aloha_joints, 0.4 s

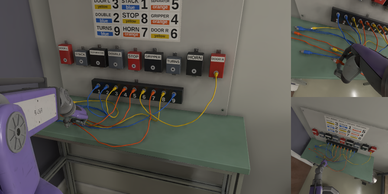R joints -37 70 29 -17 -33 62, 538 372 830, -2 37 -93, 99 -9 -6, 0, tips 18 36 104, 19 59 104, 7 32 72, -8 28 66, -17 31 57. Torso joints 692. Base. Camera -27 -363 1367, 76 49 -42, 54 -84 -1
[-0.654, 1.223, 0.029, -0.296, -0.575, 1.077, 0.00, 0.018, 0.036, 0.104, 0.019, 0.059, 0.104, 0.007, 0.032, 0.072, -0.008, 0.028, 0.066, -0.017, 0.031, 0.057, 0.692, 0.000, 0.000, 0.000]

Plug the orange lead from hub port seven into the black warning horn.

[-0.576, 1.410, 0.018, -0.173, -0.742, 0.899, 0.00, 0.019, 0.041, 0.101, 0.020, 0.053, 0.100, 0.007, 0.032, 0.071, -0.009, 0.029, 0.063, -0.016, 0.031, 0.057, 0.692, 0.000, 0.000, 0.000]
